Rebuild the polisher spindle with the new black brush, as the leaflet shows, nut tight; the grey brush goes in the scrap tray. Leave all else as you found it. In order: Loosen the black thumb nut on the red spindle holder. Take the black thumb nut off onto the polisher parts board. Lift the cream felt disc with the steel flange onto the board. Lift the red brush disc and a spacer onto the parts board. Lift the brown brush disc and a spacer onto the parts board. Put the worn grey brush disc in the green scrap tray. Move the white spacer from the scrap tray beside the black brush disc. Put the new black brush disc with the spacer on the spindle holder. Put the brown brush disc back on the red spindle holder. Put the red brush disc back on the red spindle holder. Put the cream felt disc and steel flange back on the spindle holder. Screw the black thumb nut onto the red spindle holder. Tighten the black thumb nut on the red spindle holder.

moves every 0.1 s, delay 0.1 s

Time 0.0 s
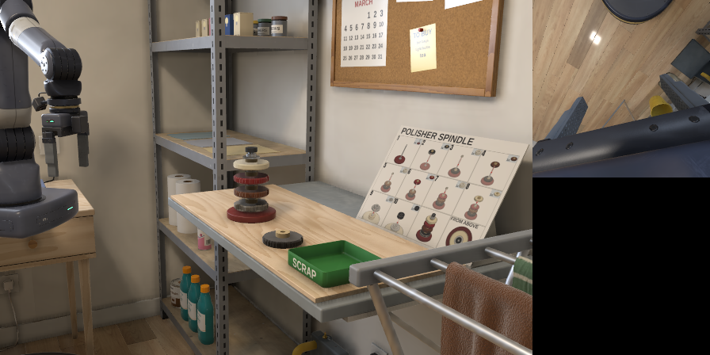C513 R389565543500600499520501598110e336471599

hold
B505499500
B517498500
B532495500
B545493499
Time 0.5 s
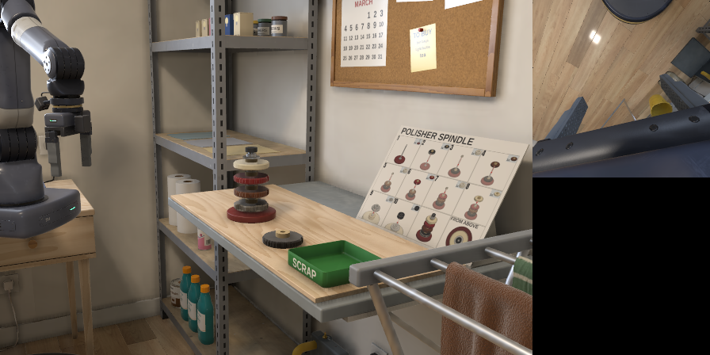C513 R395565541501600499520501598110e343471597

R502501499 B552492499
B554493499
B549493500
B538494500
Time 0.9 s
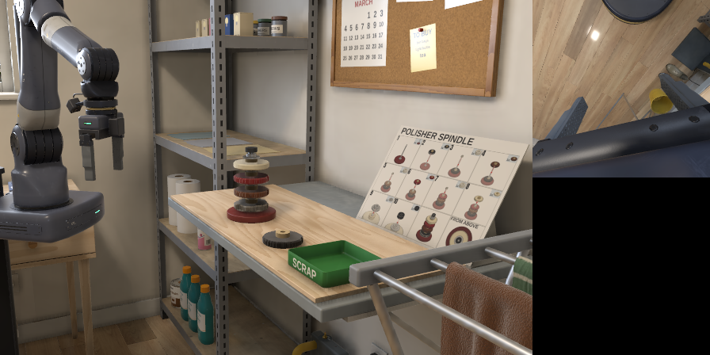C513 R417565532500600499521501598110e364471589

B524496500
hold
hold
hold
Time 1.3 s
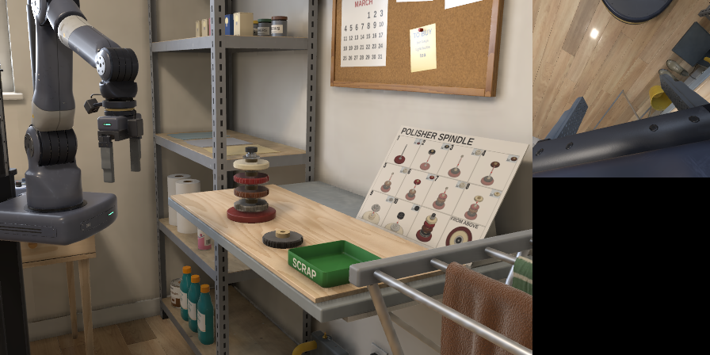C513 R422565530500600499521500598110e369471587

hold
hold
hold
hold
R508498511500508500460
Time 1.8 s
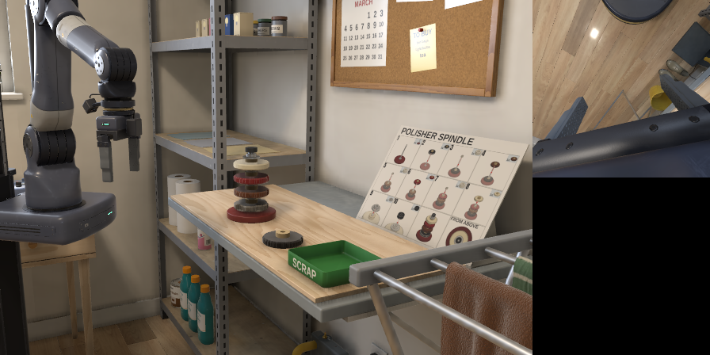C513 R422565530500600499521501598110e370471587

R518497524500517500460
R527496535500524500460
R532495540500529500464
R534495542500531500500
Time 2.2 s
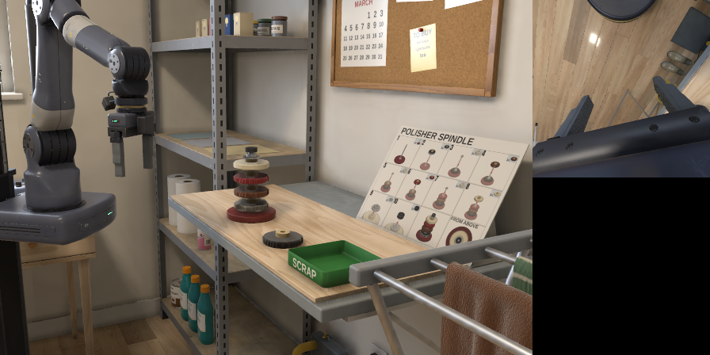C513 R431564542500600499547501588082e371471591

R534495543500532500500
R534495543501533499500
R534495543501533499500
R535494543500533500500
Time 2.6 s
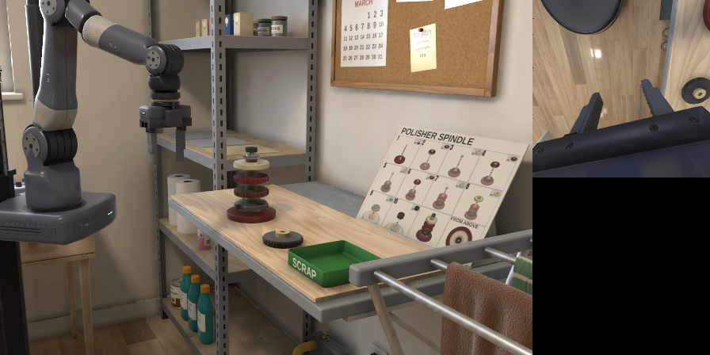C513 R445562561500600499582500557060e375471595

R534495543500533500500
R534495543501533499500
R534495543501534499500
R534495543500535500500
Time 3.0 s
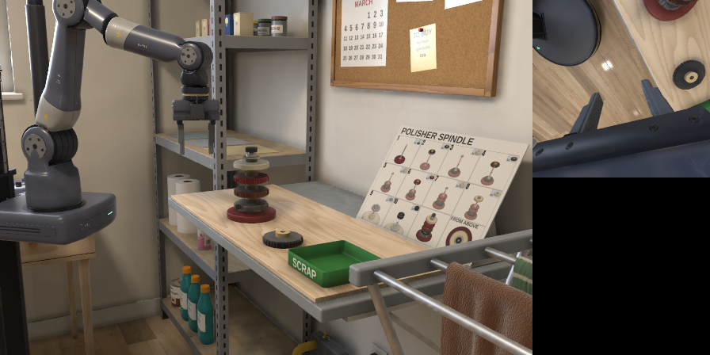C513 R460560580500600500599500511060e383473599

R534495542500536500500
R534495543500537500500
R533495542500536499500
R533495542500536499500
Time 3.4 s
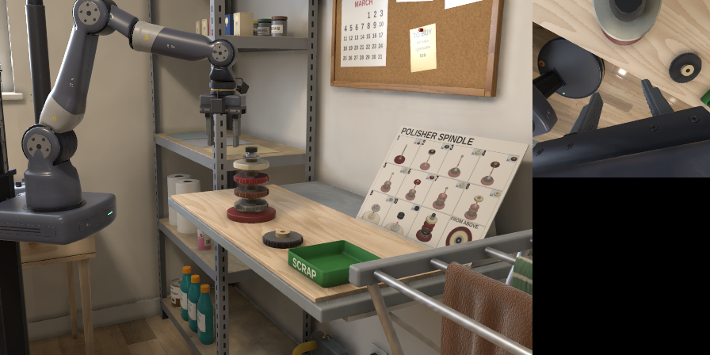C513 R474558599500600499591500458060e394478604

R532495540500536500500
R526496532501529500500
R517497522501521499500
R508498511500512499500
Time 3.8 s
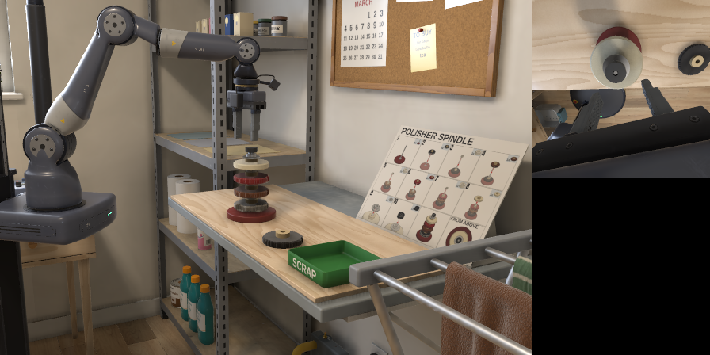C513 R487556615500600500563500422060e404484609

hold
R499499499
hold
hold
hold
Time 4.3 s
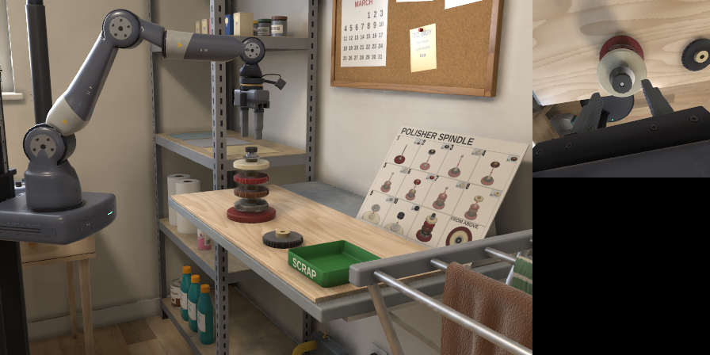C513 R488556617500600500557500418060e405484610

R498499499
R498498498
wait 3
R499507500500496500500
R499515500500492500500
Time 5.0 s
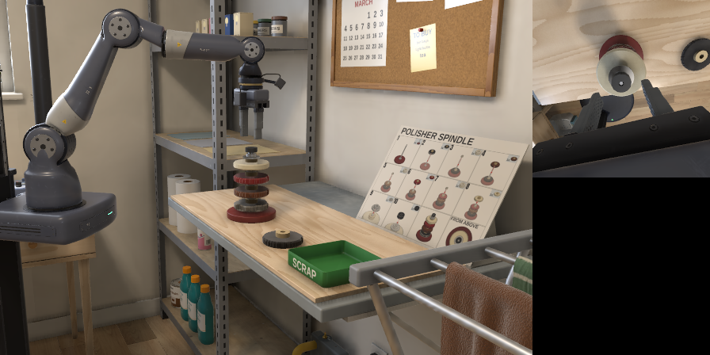C513 R488556617500600500558500418060e405484610

R499520500500491500500
R499519499500491500500
R499515499
R499508499
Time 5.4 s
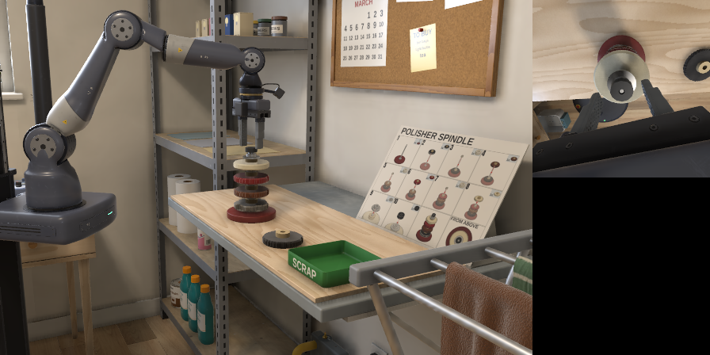C513 R488564617500600499568500427060e407485610

R498503499
hold
R499499499
R499499500500499500464
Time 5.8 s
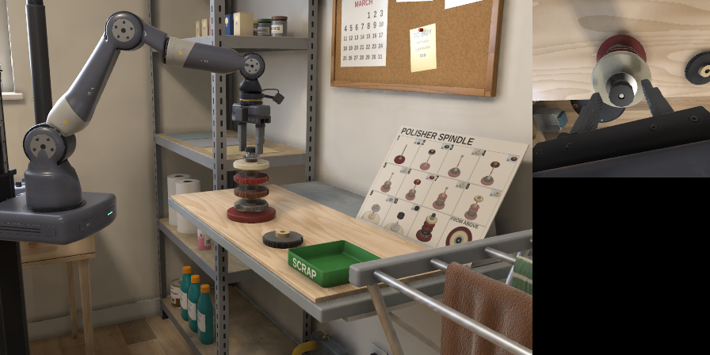C513 R488566617500600500568500427060e407485610

R499499500
hold
hold
hold
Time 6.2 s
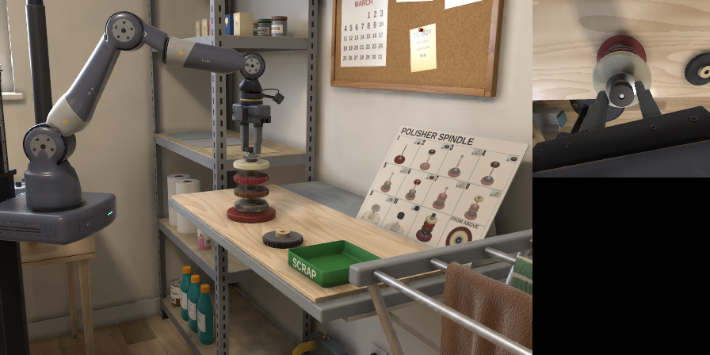C513 R488566617500600499569500427033e407486610

hold
hold
hold
R499499500501478500490
R499499500501455500500
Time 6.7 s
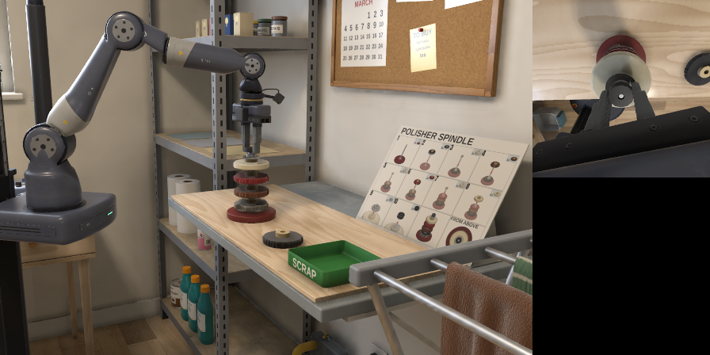C513 R488566617500600500577500436031e407486610

R498499500501446500500
R498499500501445500500
R498499500501444500500
R498499500501444501500
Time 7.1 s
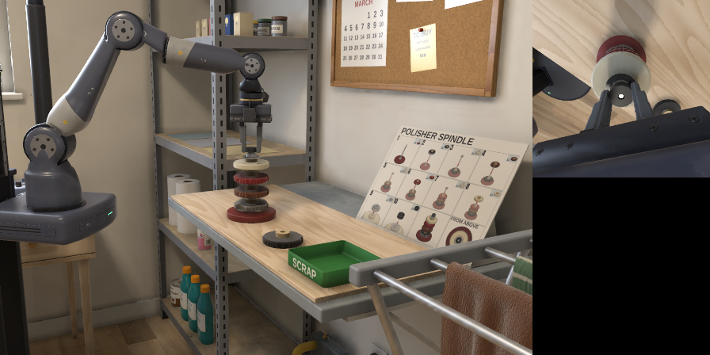C513 R488566617501600499599500512031e406485610

R498499500501444501500
R498499500501445501500
R498499500501445501500
R498499500501446501500
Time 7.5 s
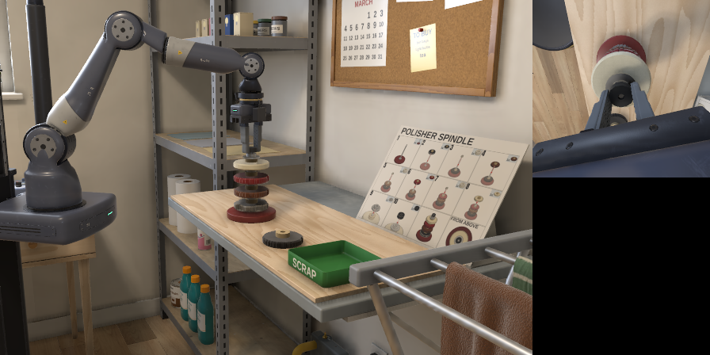C513 R488565617501600499566500575031e406485610

R498499500501445501500
R498499500501444501500
R498499499500444501500
R498499499500445501500
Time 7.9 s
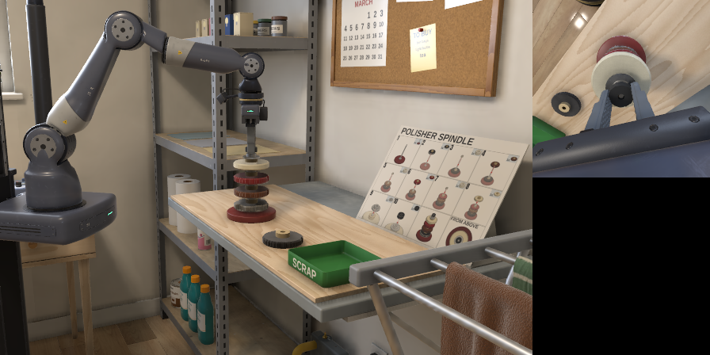C513 R488565617501600500479500598030e406485610

R498499499500445501500
R498499499500445501500
R498499499500445501500
R498499499500445501500
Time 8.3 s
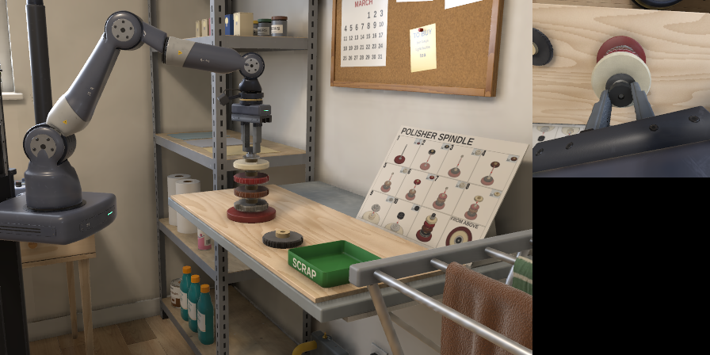C513 R488565617501600500414501552030e406485610

R498499499500445501500
R498499499500444501500
R498499499500444501500
R498499499500445501500
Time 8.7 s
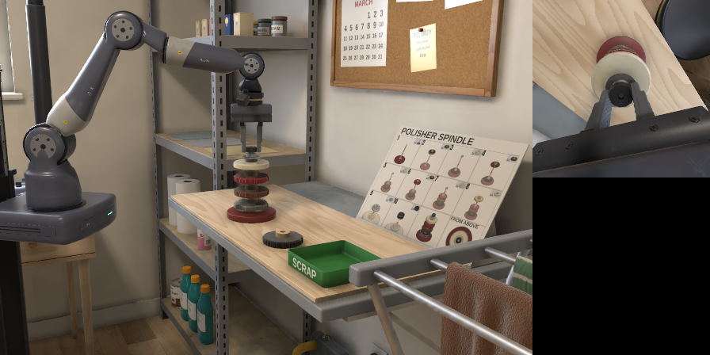C513 R488565617501600500402501482030e406485610

R498499499500445501500
R498499499500445501500
R498499499500444501500
R498499499500448501500
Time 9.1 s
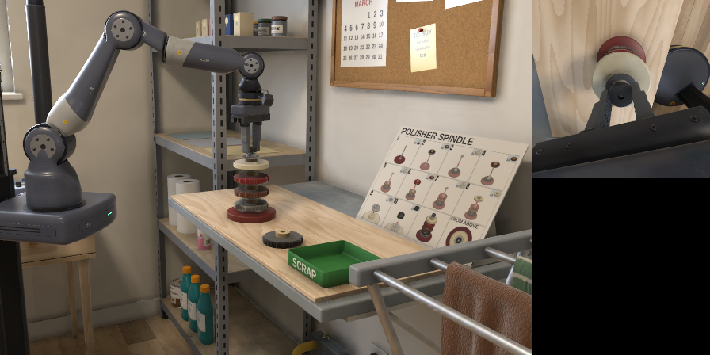C513 R488565617501600500455500411030e406485610

R498499499500468501500
R498499499500488501500
hold
hold
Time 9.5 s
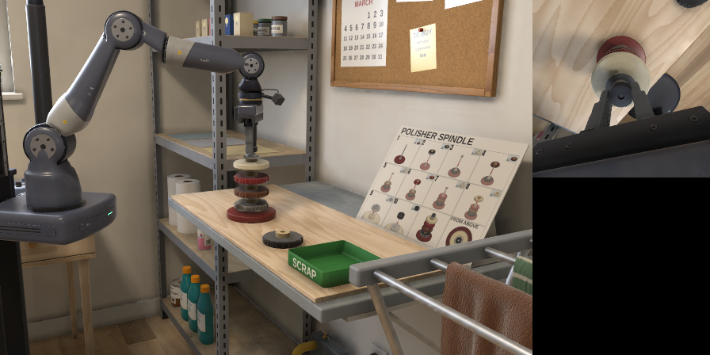C513 R488565617501600500483500401030e406485610

R499499499500525501511
R499499499500550501500
R498499499499559501500
R498499500499559500500
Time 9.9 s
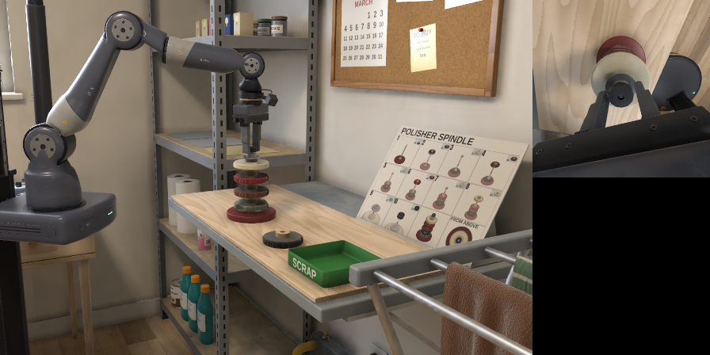C513 R488565617500600500440500420041e406485609

R499499500500559500500
R499499499500559500500
R499500499500560500500
R499500500499559500500
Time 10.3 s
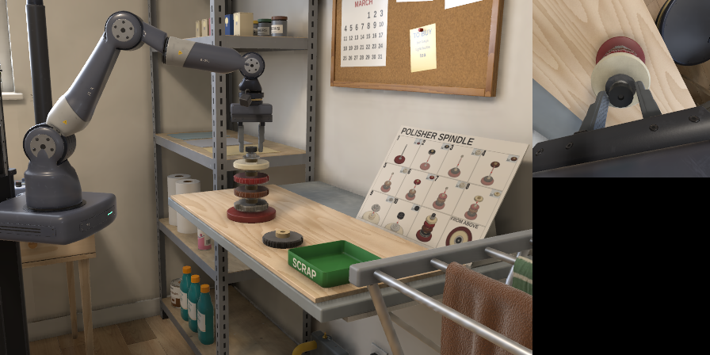C513 R488565617500600500400500507041e406485610

R499499500499559500500
R499499500500560500500
R498499499500559500500
R499499499500559500500
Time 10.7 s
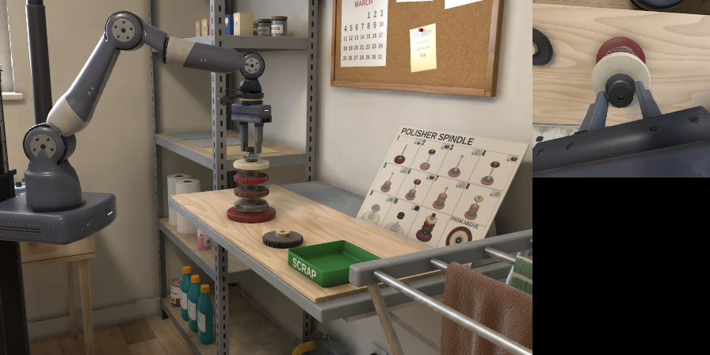C513 R488565617500600500442500581041e407485610

R499499499499560500500
R499499499499559500500
R499499500500559500500
R499499500500559499500
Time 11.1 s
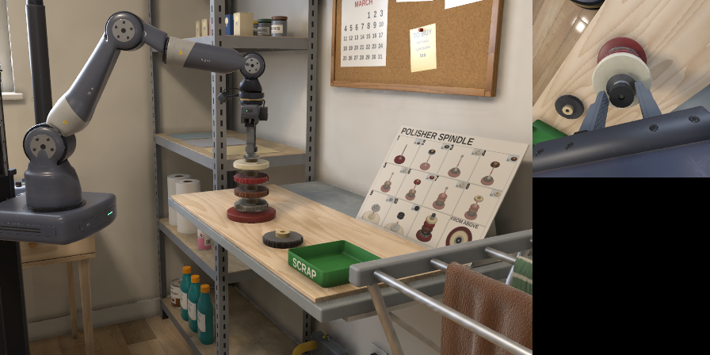C513 R488565617500600500527500596041e407486610

R498500499500559500500
R498499499500559500500
R499499499499559500500
R499499500499559500500
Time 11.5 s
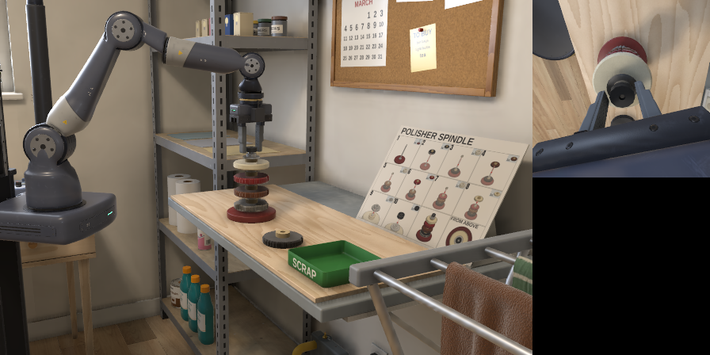C513 R488565617500600500591500541041e407485610

R499500500500560500500
R499499499500559499500
R499499499499559500500
R499499500499560500500
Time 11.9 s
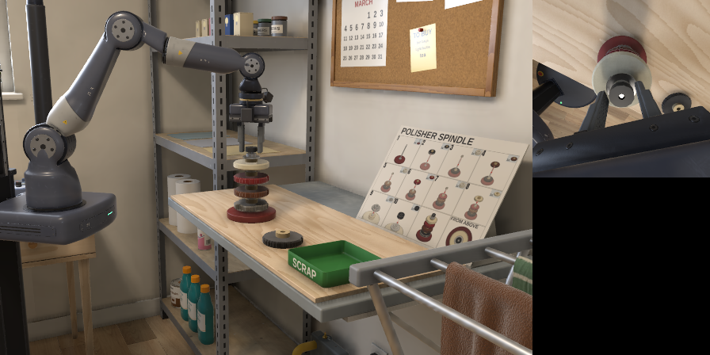C513 R488565617500600500589500455041e407485610

R499500500499560500500
R498499499500552499479
R499499499500510500500
R499499499500466500500
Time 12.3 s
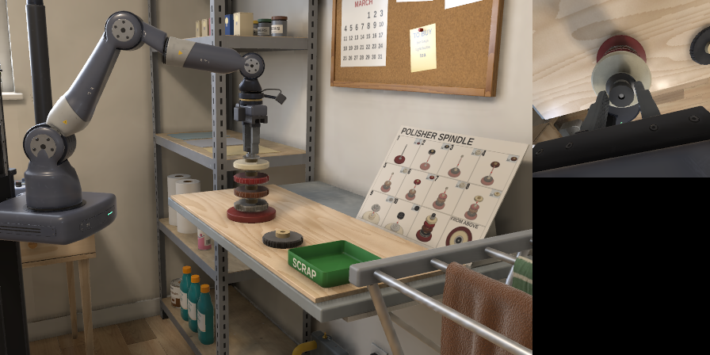C513 R488565617500600500549500413031e407485610

R499500500501445500500
R499500500501440500500
R499500500501440500500
R498500501501441500500
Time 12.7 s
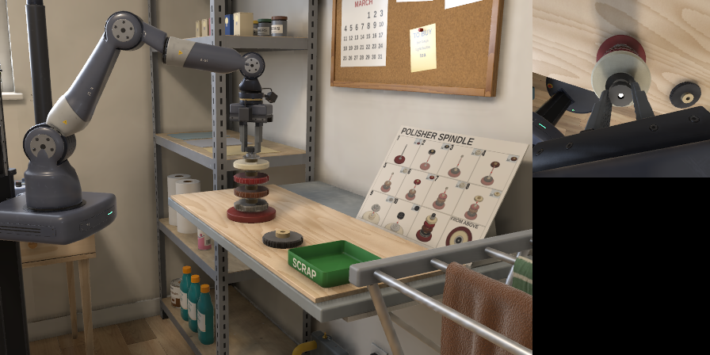C513 R488565616500600499595500469030e407485610

R498500501501441500500
R498500501501440501500
R498500501501440501500
R497499501501441501500
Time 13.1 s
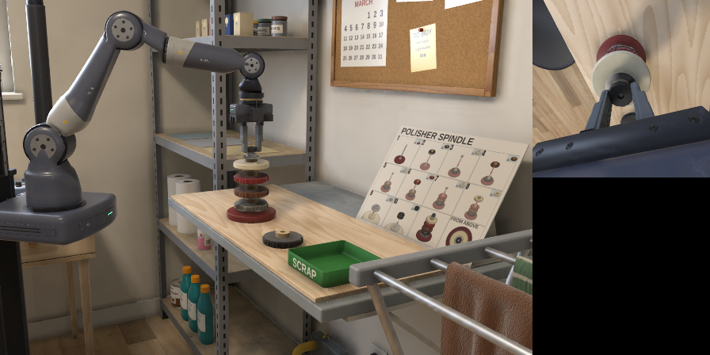C513 R488565616501600499584500554030e406485610

R497499500501441501500
R497499500501441502500
R497499500501440502500
R496499500501440502500
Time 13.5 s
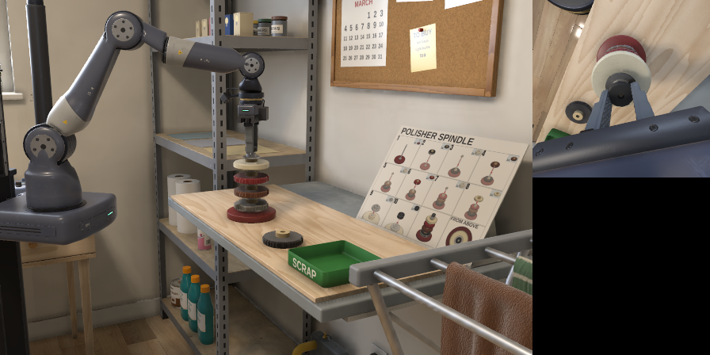C513 R489565617501600499501501600030e406485610

R496499500501440501500
R496499499501441502500
R497499499500440502500
R497499499500441501500
